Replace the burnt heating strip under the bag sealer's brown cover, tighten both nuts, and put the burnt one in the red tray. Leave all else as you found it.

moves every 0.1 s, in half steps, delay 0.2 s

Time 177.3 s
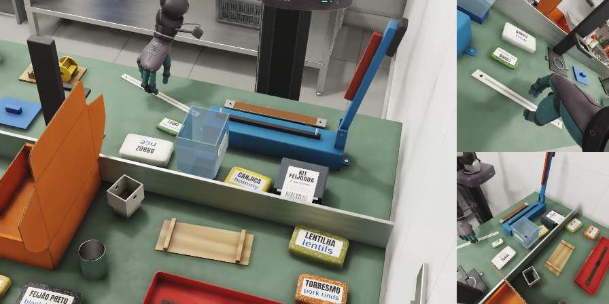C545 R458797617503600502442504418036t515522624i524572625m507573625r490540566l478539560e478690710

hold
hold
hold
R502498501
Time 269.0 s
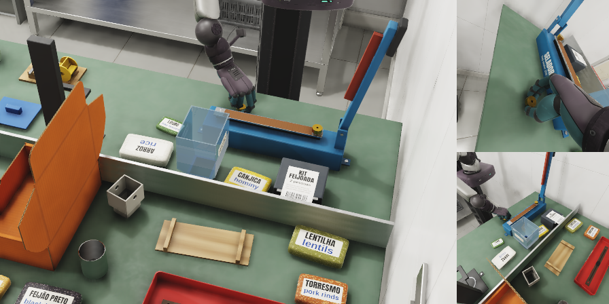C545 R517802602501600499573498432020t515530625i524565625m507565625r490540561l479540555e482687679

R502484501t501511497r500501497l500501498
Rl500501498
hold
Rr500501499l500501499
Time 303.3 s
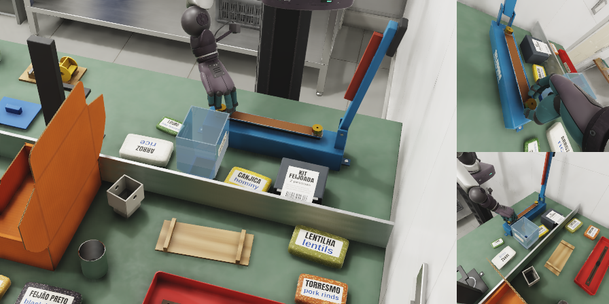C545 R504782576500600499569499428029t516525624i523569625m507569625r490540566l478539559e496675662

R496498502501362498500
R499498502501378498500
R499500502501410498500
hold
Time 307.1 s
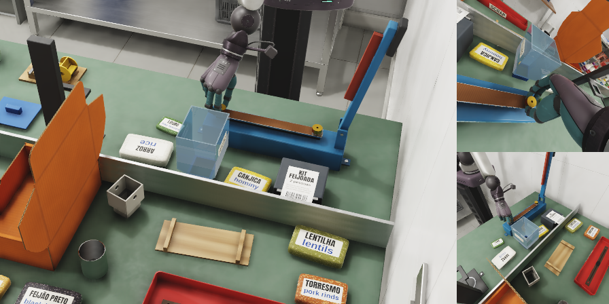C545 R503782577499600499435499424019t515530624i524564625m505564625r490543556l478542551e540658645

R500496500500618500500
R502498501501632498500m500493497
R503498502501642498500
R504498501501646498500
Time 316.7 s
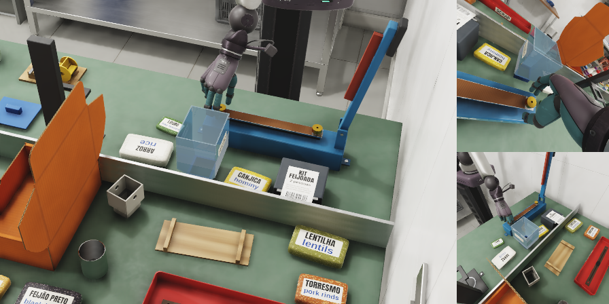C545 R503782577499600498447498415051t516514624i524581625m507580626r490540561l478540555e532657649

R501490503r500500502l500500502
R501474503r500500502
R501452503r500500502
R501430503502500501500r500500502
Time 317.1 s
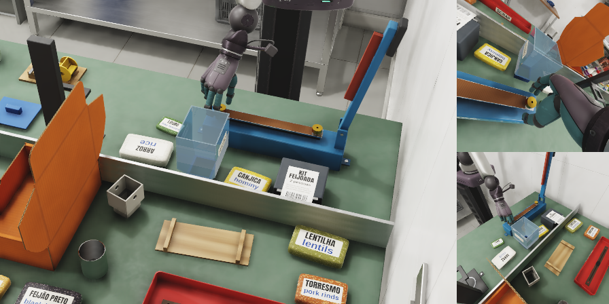C545 R503781577499600498447498415050t515514624i524579625m507580626r490540564l478540558e533657649

R503408507499500502500r500500502l501499501
R507390512496500502500
R512384525489500505500
R519394544484500506500
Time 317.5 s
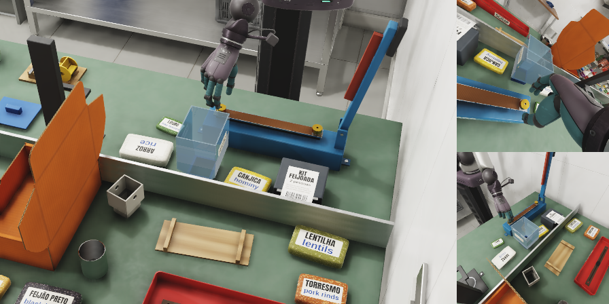C545 R504770577499600498447498415050t515514624i524579625m507580626r490540566l479539559e549652651

R522414553481500507500
R520436552483500508500
R515456539486500507500
R509474523
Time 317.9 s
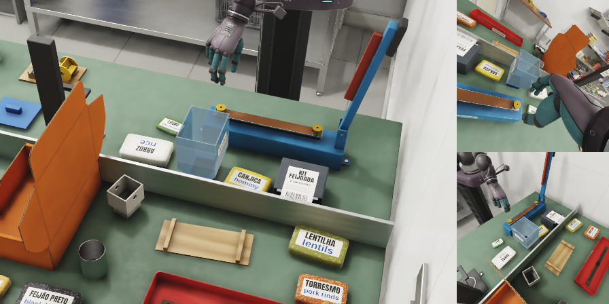C545 R506755583496599489447489416050t515514624i524579625m507580626r490540566l479539560e551643666

hold
R501494506
hold
hold
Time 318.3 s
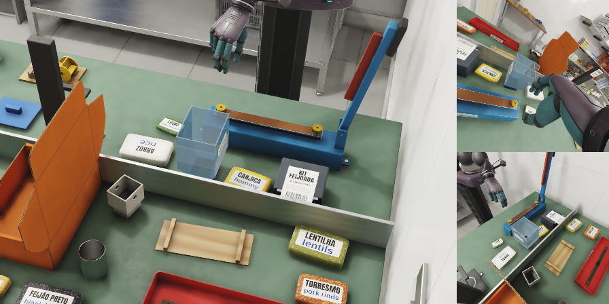C545 R507752586493599486447484417050t515514624i524579625m507580626r490540566l479539560e547641673

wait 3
R498500503
hold
hold
R499498502
R499498502
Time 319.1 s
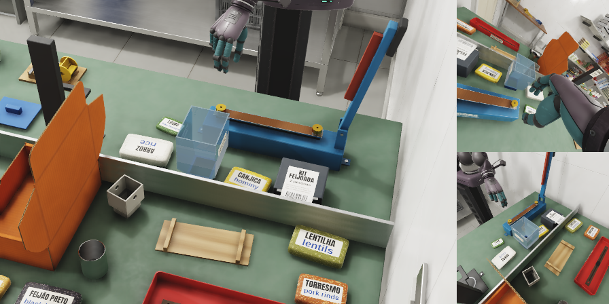C545 R507752586493599486447484416050t515514624i524579625m507580626r490540566l479539560e547641673

hold
hold
hold
hold
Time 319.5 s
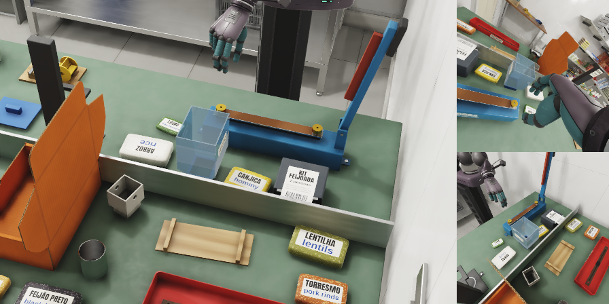C545 R507752586493599486447484417050t515514624i524579625m507580626r490540566l479539560e547641673

hold
hold
hold
hold
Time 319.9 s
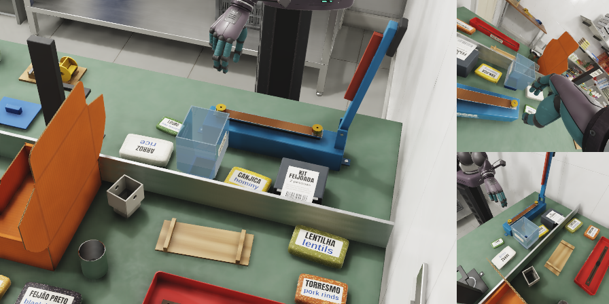C545 R507752586493599486447484417050t515514624i524579625m507580626r490540566l479539560e547641673

hold
hold
hold
hold
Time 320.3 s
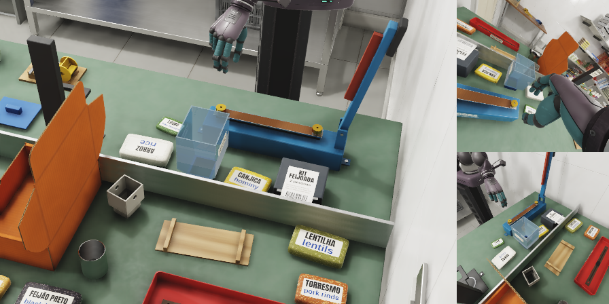C545 R507752586493599486447484417050t515514624i524579625m507580626r490540566l479539560e547641673

done
